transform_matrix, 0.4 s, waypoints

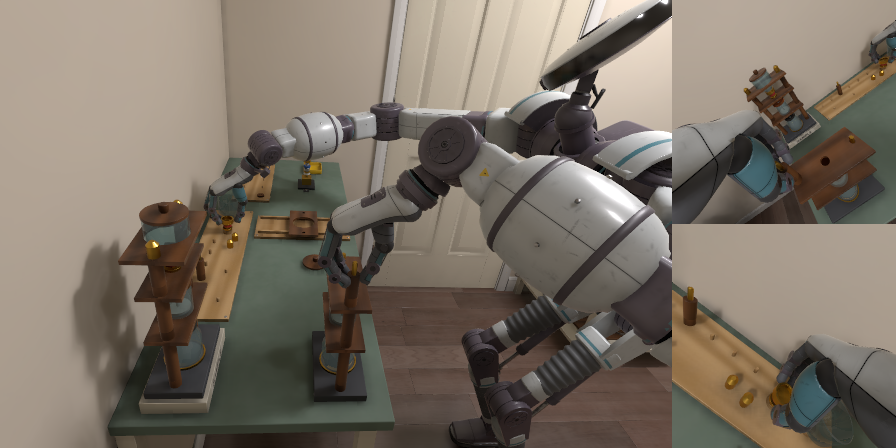R 960 -290 55, 1 0 -100, 99 10 1, 37, tips 22 28 153, 33 85 155, 9 87 154. L 647 306 286, 0 1 -100, -100 7 0, 13, tips 21 -41 153, 34 -74 154, 9 -74 154. Base. Camera 745 845 679, -10 -87 -49, -99 7 8
right matrix: -0.103 0.995 0.009 0.960 0.995 0.104 -0.003 -0.290 -0.004 0.008 -1.000 0.055; gripper: 0.037; thumb: 0.022 0.028 0.153; index: 0.033 0.085 0.155; middle: 0.009 0.087 0.154
left matrix: -0.065 -0.998 -0.003 0.647 -0.998 0.065 0.012 0.306 -0.012 0.004 -1.000 0.286; gripper: 0.013; thumb: 0.021 -0.041 0.153; index: 0.034 -0.074 0.154; middle: 0.009 -0.074 0.154
base: 0.000 0.000 0.000

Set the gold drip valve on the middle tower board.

right matrix: -0.104 0.995 0.009 0.960 0.995 0.104 -0.003 -0.289 -0.004 0.008 -1.000 0.055; gripper: 0.017; thumb: 0.022 0.033 0.153; index: 0.033 0.079 0.155; middle: 0.009 0.083 0.154
left matrix: -0.075 -0.997 -0.003 0.647 -0.997 0.075 0.013 0.306 -0.013 0.004 -1.000 0.283; gripper: 0.000; thumb: 0.021 -0.048 0.151; index: 0.033 -0.071 0.154; middle: 0.008 -0.068 0.151
